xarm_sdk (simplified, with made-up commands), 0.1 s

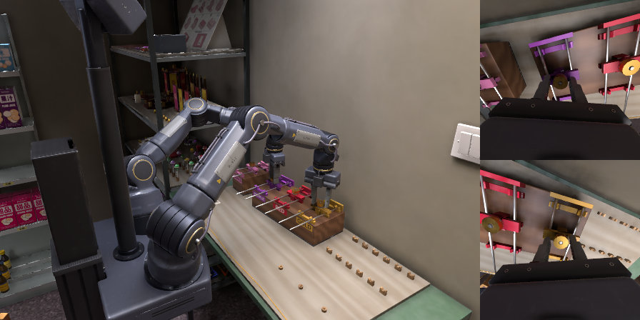R 613 -115 938, 0 -1 -100, 43 -90 0, 38. L 590 136 936, 0 0 -100, -23 -97 0, 38. Base. Camera -138 -882 1522, 45 81 -37, 87 -50 -2
right.set_servo_cartesian([613.1, -115.3, 938.5, 179.8, 0.2, 25.6])
right.set_gripper_position(292)
left.set_servo_cartesian([590.1, 135.6, 936.4, -179.8, 0.0, -13.2])
left.set_gripper_position(291)
base.move(0.0, 0.0, 0.0)

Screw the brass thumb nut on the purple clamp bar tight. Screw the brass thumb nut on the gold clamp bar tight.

right.set_servo_cartesian([613.8, -116.2, 937.7, 179.8, 0.2, 52.6])
left.set_servo_cartesian([589.4, 135.1, 936.5, -179.8, 0.0, 11.8])
